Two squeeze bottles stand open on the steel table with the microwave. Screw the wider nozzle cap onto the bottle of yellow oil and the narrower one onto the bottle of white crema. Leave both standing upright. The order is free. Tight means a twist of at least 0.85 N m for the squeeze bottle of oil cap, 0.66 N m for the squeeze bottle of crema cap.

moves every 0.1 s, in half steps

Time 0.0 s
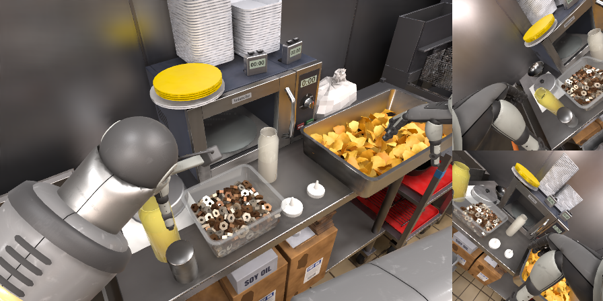C541 R583603358500600500449500586080t513490603i518589604m503590605r489590602l476588586e659607339 L465595324500600500551500414081t513510603i518411604m503411605r489410602l476412586e432585247

hold
R496506502t500501500i500499500m500499500r500499500 L496506502504498498500
R490514507 L492514504510496493500
R481530515500498500500 L484528507517490487500
R469546524500496500500 L477544511527484479500
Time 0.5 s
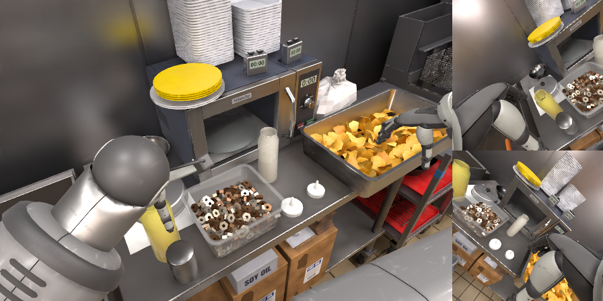C541 R580608361500600500448500586080t513491603i518588604m503589605r489589602l476588586e658607339 L463599326507599510556505417081t513510603i518411604m503411605r489410602l476412586e430588244

R460560532500496500500l500499500 L469560518537480472500
R454570536500494500500 L461570522542476468500
R450576539500494500500 L459576522546474466500
R450578541500494500500l500501500 L461578522548474463500
R448578541502494500500 L463580522548474463500
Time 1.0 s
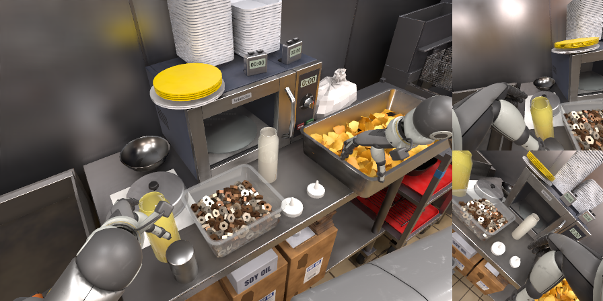C541 R567627371500600499444501583080t513491603i518588604m503589605r489589602l476588586e655609343 L454618333529580552576514436081t513510603i518411604m503410605r489410602l476412586e426607227

R448578541502494502500 L463580522548474465500
R450576541500496502500 L463580522548474465500
R452574539500496500500e468498532 L465578524548474465500
R450574539500494500500e466496532 L465578524546474466500e500536498
R450576541500494502500 L465576524544474466500
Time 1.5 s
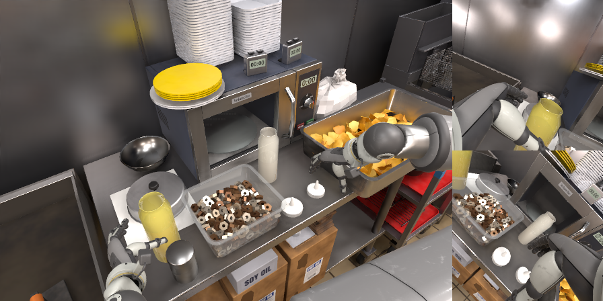C541 R553648382500600499440501580080t513491603i518588604m503589605r489589602l476588586e647609351 L444639340531540586592509463081t513510603i518411604m503410605r489410602l476412586e427620219

R456568536500496502500 L475560521539480472500
R467552528502496500500 L485540513527488483500e501544512
R475540521 L492522508517492489500e506554508
R475538517500498500500 L494518506514492491500e510564503
R471544522500498500500 L490518507510492491500e512560499
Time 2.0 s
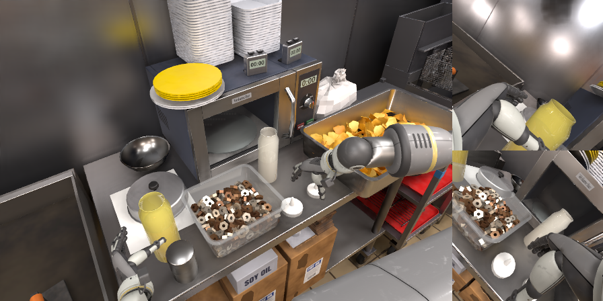C541 R544661389500600500437501578080t513491603i518588604m503589605r489589602l476588586e638611358 L440647344526517595596502473081t513510603i518411604m503410605r489410602l476412586e428634222

R463556530500496500500 L490516505506494494500e510544499
R463556530 L496508500504498496500e506524500
R471544524500496502500 L498504500e502510500
R481528515 L500500500502500500500e500502500
R490514507
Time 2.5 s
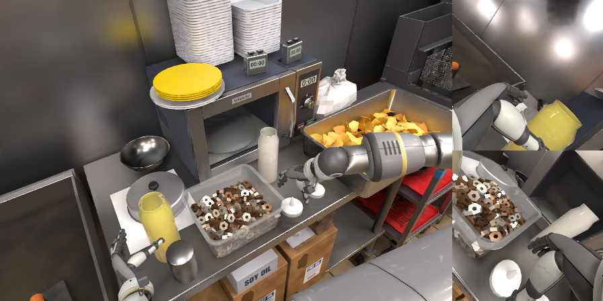C541 R537673395500600500435500576080t513491603i518588604m503589605r489589602l476588586e630614364 L439649344525514596597500475081t513510603i518411604m503410605r489410602l476412586e430640222

hold
R500502502
hold
R500500500
hold
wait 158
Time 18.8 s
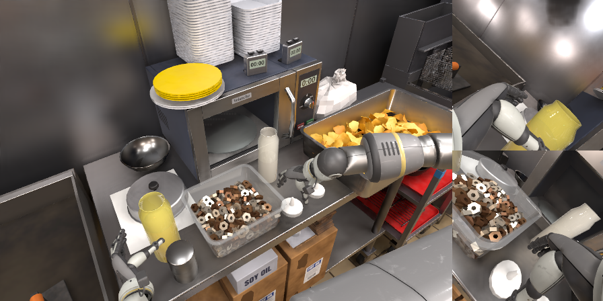C541 R537673395500600500435500576080t513491603i518588604m503589605r489589602l476588586e629614364 L439649344525514596597500475081t513510603i518411604m503410605r489410602l476412586e430640222

R500510500 L502502508
R500522500 L505504518
R500538500 L508506532e506536532
R500548502502500498500 L510506544e510550542
R500554502 L513508549e515554549
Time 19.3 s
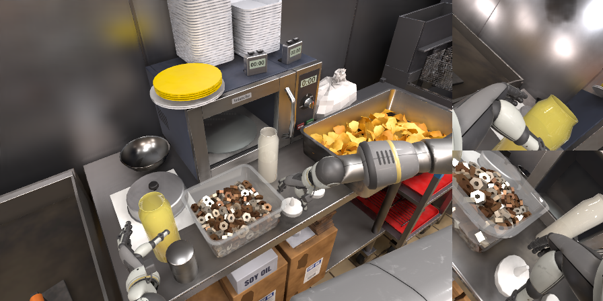C541 R537682395501600500435500576080t513491603i518588604m503589605r489589602l476588586e628617365 L441650352525514596597500475081t513510603i518411604m503410605r489410602l476412586e431647228

R500550502t500506501i500495501m500498500r500498500l500499501 L513506551e517550553
R502538500t500509501i500491501m500495500r500495500l500496502 L512506545e518546545
R500522500t500512501i500489501m500492500r500492500l500494503 L508504534t500499501i500502501m500502500r500502500l500501501e518540535
R500510500t500506500i500494500m500490500r500490500l500493503 L503504520t500496501i500505501m500505500r500505500l500503502e513528521
R500506500t500505500i500495500m500489500r500490500l500494503 L501502512t500496501m500505500r500505500e511518511
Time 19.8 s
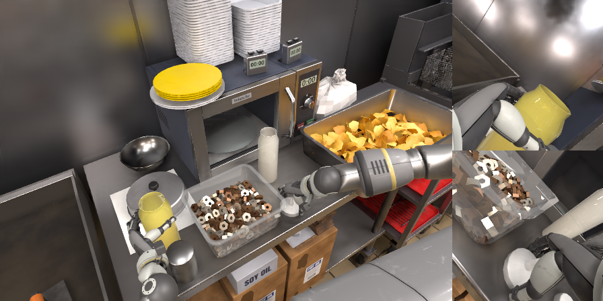C541 R537689396500600501435500576066t513501604i518578605m503581605r490578602l476580589e626621365 L444651361525514596597500475081t513509604i518415605m503414605r490414602l476414587e435658238

Rt500508501m500499501r500495500 L500500506i500505500m500505500r500505500l500503502e508514506
Rt501523500i500489501m500499501l501497501 L498502502t500497501i500505500m500505500r500505500l500504502e506512502
Rt502536495i499481500m500497500 Li500505500m500505500r500505500e506512502
R500504500t503537493i499478499m500494500 Li500500501m500505500r500505500l500503501e508512502
R500502502t503536493i499475499m500492500r500499500 L498500502i500501500m500501500r500505500l500503501
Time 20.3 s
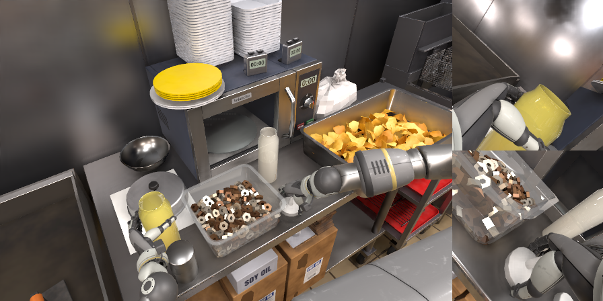C541 R537689395500600501435500576061t512506605i518579605m503579605r490575602l477576591e626620365 L443651361525514596597500475078t513510603i518418606m503420605r490420602l477419589e437661239

R500496502t504535492i499474498r500498500l500499501 L500498502t500481503i500509501m500503500r500502500l500504502e506512502
R502478502m500491499 L500492502t501466503i500516500m500507500r500503500e504508504
R504456502 L500484504t501456500i499521500m500510500r500505500
R508432502 L498464508500502500500t501459500m500511500r500507501
R512414501 L497442514500504500500t504460499i500522500m501512499l500502501
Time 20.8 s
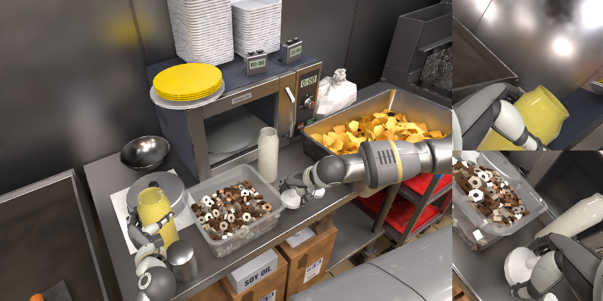C541 R538678396501600501435500576061t513506605i518579605m503579605r490574602l477575592e629617364 L443647363526514596597499474074t510506604i517420605m503419605r489419602l476422591e437661241

R514400503e521460487 L495422522500506502500m501513499r501508501
R516396503e519460487 L494410530500508502500r501507500
R516402505500492500500e523466485 L494402534502508500500
R520412505500480500500 L500404538500508500500
R526428507498464500500 L518416537500510500500e491456553
